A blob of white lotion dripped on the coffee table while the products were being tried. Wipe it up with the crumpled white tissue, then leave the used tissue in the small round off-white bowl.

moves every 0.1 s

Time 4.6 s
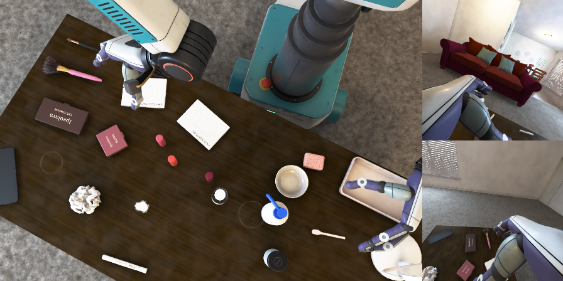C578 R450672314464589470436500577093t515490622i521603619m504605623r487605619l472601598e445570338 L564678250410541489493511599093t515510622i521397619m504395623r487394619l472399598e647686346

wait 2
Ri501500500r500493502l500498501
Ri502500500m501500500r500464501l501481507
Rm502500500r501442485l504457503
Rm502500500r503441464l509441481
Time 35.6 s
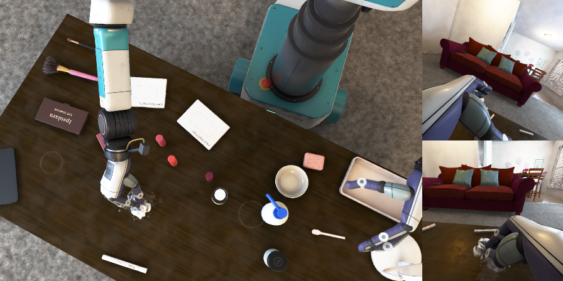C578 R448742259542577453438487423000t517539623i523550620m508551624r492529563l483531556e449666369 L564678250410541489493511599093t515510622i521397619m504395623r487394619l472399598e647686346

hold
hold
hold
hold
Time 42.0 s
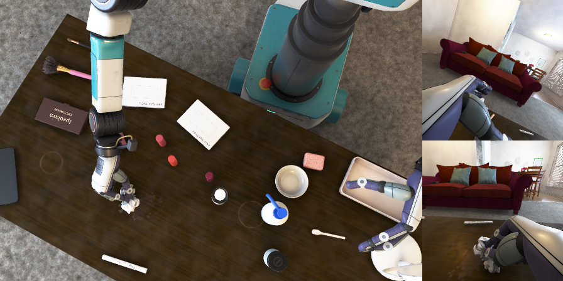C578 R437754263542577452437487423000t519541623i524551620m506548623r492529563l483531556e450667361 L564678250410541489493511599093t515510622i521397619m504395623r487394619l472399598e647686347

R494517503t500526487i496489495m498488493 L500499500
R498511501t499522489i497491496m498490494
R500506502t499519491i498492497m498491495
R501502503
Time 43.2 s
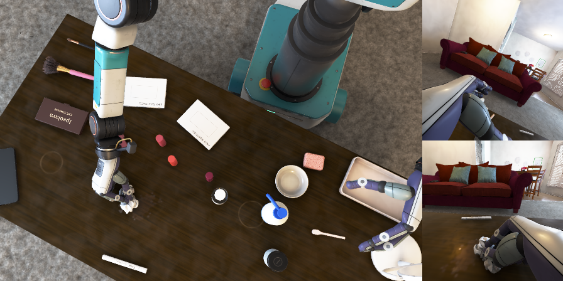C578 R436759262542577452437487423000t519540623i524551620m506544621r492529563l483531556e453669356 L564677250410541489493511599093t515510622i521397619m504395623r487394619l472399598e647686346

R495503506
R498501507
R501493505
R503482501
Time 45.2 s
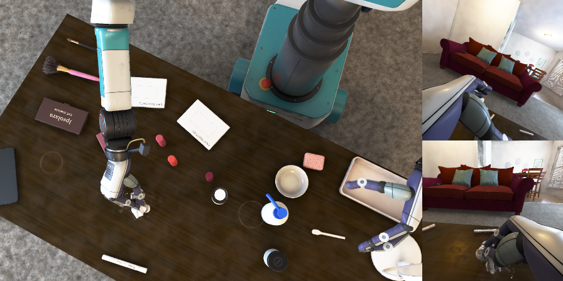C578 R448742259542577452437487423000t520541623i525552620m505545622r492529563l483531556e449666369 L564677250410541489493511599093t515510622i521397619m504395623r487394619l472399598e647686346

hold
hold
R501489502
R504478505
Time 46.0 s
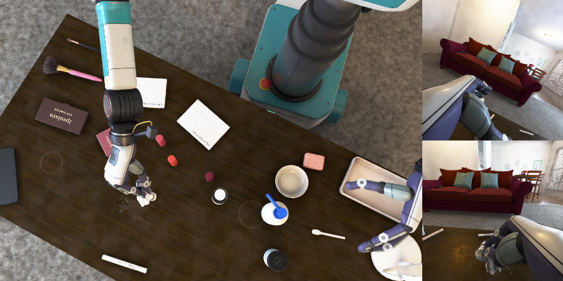C578 R455727267542577452437487424000t519541623i524552620m505544621r492529563l483531556e449663384 L564678250410541489493511599093t515510622i521397619m504395623r487394619l472399598e647686346

R536483531499501499500t499527486i496487495m500491495e519506539 L500499501
R540488530t500530484i496485494m500490494
R543493527t500533481i494484493m498487492
R545496524499501499500t501536479i495483492m498486491
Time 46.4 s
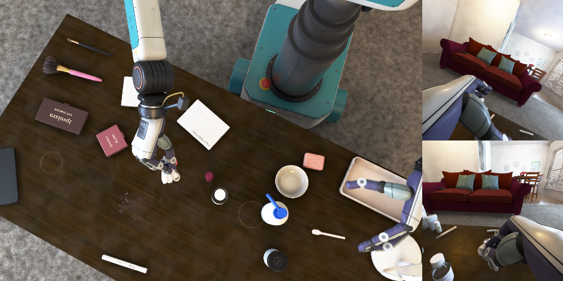C578 R472722280542576451436486425000t520541623i523552620m506545622r492529563l483531556e459667401 L564677250410541489493511599093t515510622i521397619m504395623r487394619l472399598e647686346

R546498521i496482492
R548500518500501500500t499529484i495487494m498491494
R549503513500501500500t497520490i497490496m499497498
R550505509499501499500t497519491i498491496e544518511 L501500501
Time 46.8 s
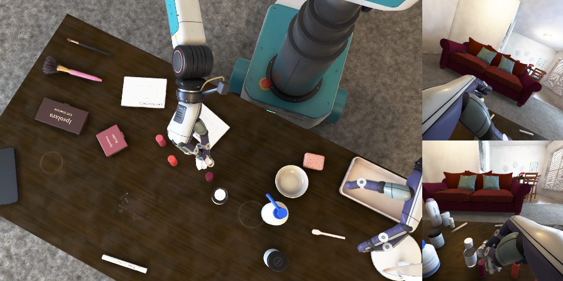C578 R490721287541576450434486426000t520541623i523552620m506542620r492529563l483531556e478675410 L564677250410541489493511599093t515510622i521397619m504395623r487394619l472399598e647686346

R551506505m499497498
R551508502
R550509498500501499500
R549511494
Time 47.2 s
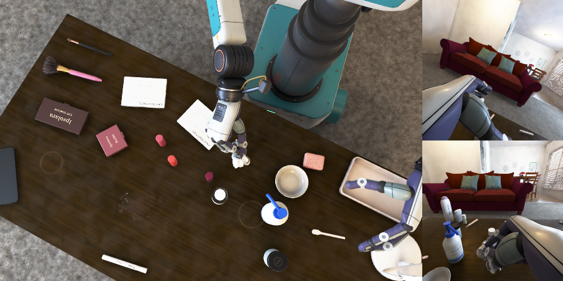C578 R515725288541575448433486427000t520541623i524552620m505542620r492529563l483531556e500682412 L564678250410541489493511599093t515510622i521397619m504395623r487394619l472399598e647686347

R548512491499501500500
R547514488499501500500e551509488
R545517485 L500499500
R543519482500501499500
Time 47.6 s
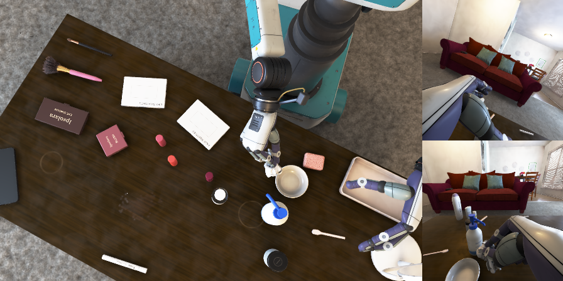C578 R535731283540575447432486428000t520541623i524552620m505542620r492529563l483531556e522687406 L564678250410541489493511599093t515510622i521397619m504395623r487394619l472399598e647686346

R540522480e542504476
R534526480500501500500e527506474
R523530485t497521490i497490496m500497498e513506477
R514530491t498524488i497489495m500495497e505506481
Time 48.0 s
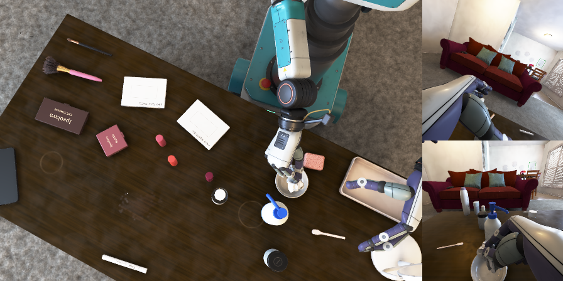C578 R550743274540575446431486429000t520541623i523552620m505542620r492529563l483531556e536689396 L564677250410541489493511599093t515510622i521397619m504395623r487394619l472399598e647686346

R506526496t499527486i497487494m499494496e500504487
R501522499t498525487i497488495m500495497e498503491 L500500500
R499516501t497519492i496491497m500498499e498502494
R499512501e498502496
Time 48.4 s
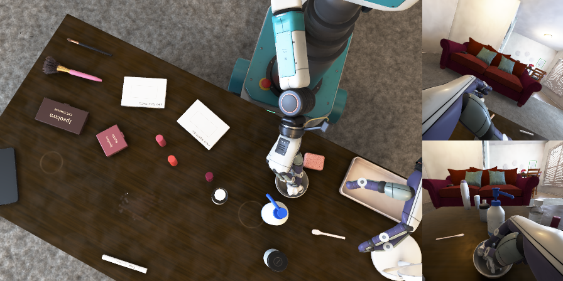C578 R552752273540574446431486429000t520541623i525552620m505542620r492529563l483531556e536690391 L564677250410541489493511599093t515510622i521397619m504395623r487394619l472399598e647686346

R500506500
hold
Ri498490496
hold
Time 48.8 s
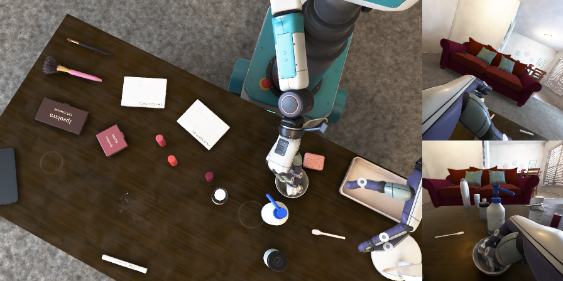C578 R552754273540574446431486429000t521541623i524553621m506543621r492529563l483531556e536690390 L564677250410541489493511599093t515510622i521397619m504395623r487394619l472399598e647686346

hold
Rt496518491l500500502
Rt495510495i498496499m500504501r500500503
Rt494495498i499508501m501513501r500501506l500500509
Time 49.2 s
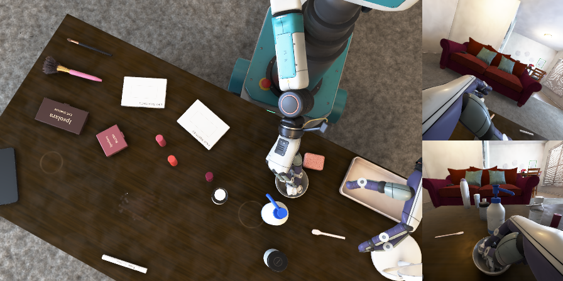C578 R552754273540574446431486429000t521541623i525553621m506543620r492529564l483531556e536690390 L564677250410541489493511599093t515510622i521397619m504395623r487394619l472399598e647686346

Rt494484499i499513502m501524503r499502512l500500511
Rt494481500i500515502m500527503l500501510
Ri499513501r499502506
Rt499495500m500507500r500501503l500502504
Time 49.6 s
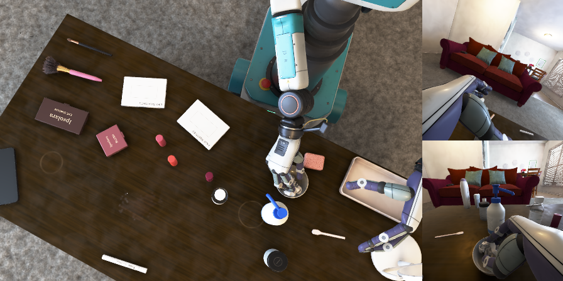C578 R552754273540575446431486429030t515525622i525569624m506570623r491531576l482531568e536690390 L564678250410541489493511599093t515510622i521397619m504395623r487394619l472399598e647686346

Ri499502499l500501502
R500500500l500501502
hold
R500498500t500499500i500501500m500501500l500500501
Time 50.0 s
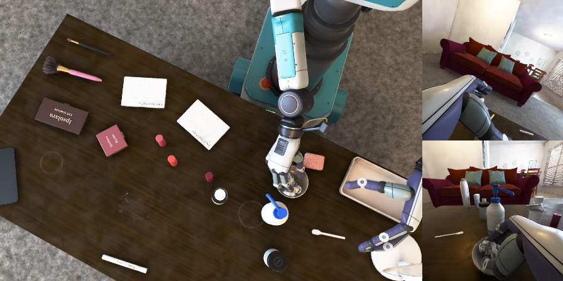C578 R552754274540575446431486429033t515524622i524571623m507572623r491531578l482533570e536690391 L564677250410541489493511599093t515510622i521397619m504395623r487394619l472399598e647686346

R500491500t500495500i500505500m500505500e488502502
R499482500t500492500i500508500m500508500e476504504
R498470502t500490500i500510500m500510500e464505506
R497460504t500489500i500511500m500510500e454504505
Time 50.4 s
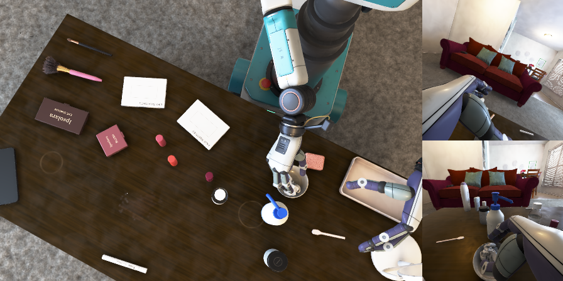C578 R551747274539575446431486429048t515516622i524579623m507580623r491531578l482532570e526692392 L564678250410541489493511599093t515510622i521397619m504395623r487394619l472399598e647686346

R495456507t500489500i500511500m500510500e450502502
R494459509i500507500m500507500e459500503
R494468509e476498505
R496478506e489498506
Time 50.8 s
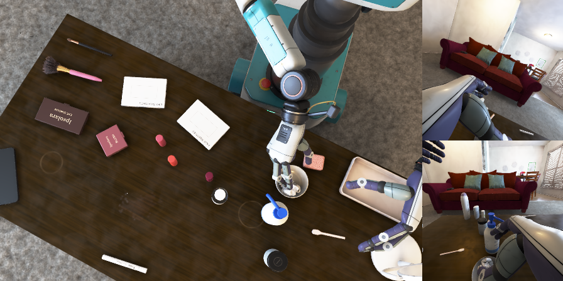C578 R549730277539575447430486429069t515506622i524590623m507589623r491531578l482532570e510692394 L564678250410541489493511599093t515510622i521397619m504395623r487394619l472399598e647686346

R498489503
R499497501
hold
hold
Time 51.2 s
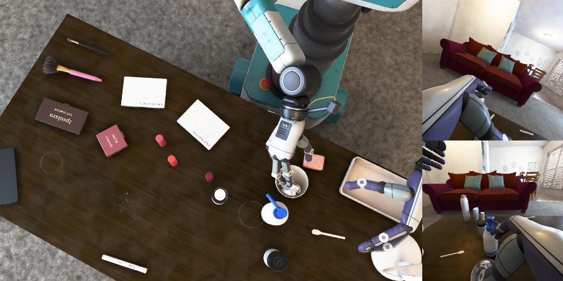C578 R548727278540575447431486429070t515505622i524590623m507590623r491531578l482532570e509692395 L564678250410541489493511599093t515510622i521397619m504395623r487394619l472399598e647686346

hold
hold
R500500500 L500500500
R500499500 L499500500
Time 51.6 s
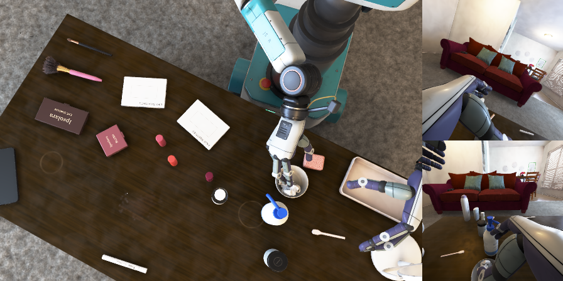C578 R548727278540575446431486429070t515505622i524590623m507590623r491531578l482532570e509692395 L564677250410541489493511599093t515510622i521397619m504395623r487394619l472399598e647686347

hold
hold
R500500500 L500499500
hold
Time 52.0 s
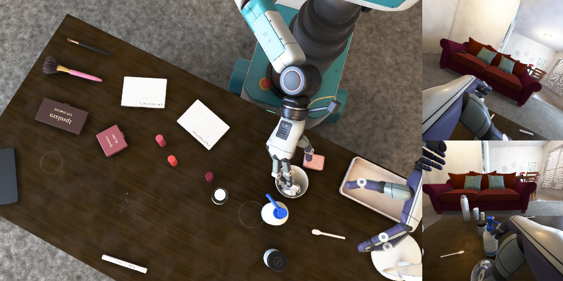C578 R548727278540575446431486429070t515505622i524590623m507590623r491531578l482532570e509692395 L564678250410541489493511599093t515510622i521397619m504395623r487394619l472399598e647686346

L501499500
hold
hold
L500500501
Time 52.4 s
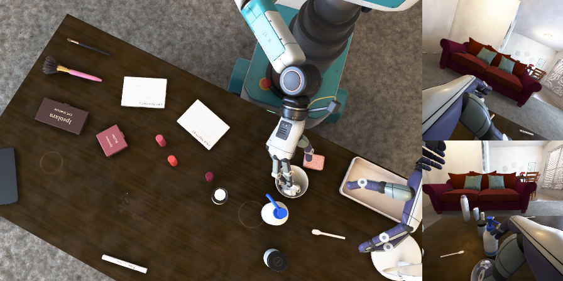C578 R548727278540575446431486429070t515505622i524590623m507590623r491531578l482532570e509692395 L564677250410541489493511599093t515510622i521397619m504395623r487394619l472399598e647686346

hold
hold
hold
R500499500
hold
hold
hold
hold
hold
R500500500
done
